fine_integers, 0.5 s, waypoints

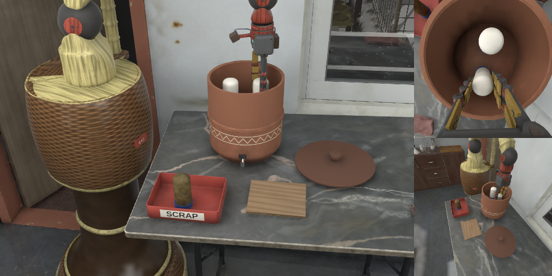R 522 213 221, 0 0 -100, -57 82 0, 46. Camera 1055 -973 890, -44 71 -55, 86 50 -4
52193,21316,22127,9458,-29958,11,4604

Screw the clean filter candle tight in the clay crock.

52079,21315,22065,-8277,-30284,27,3669
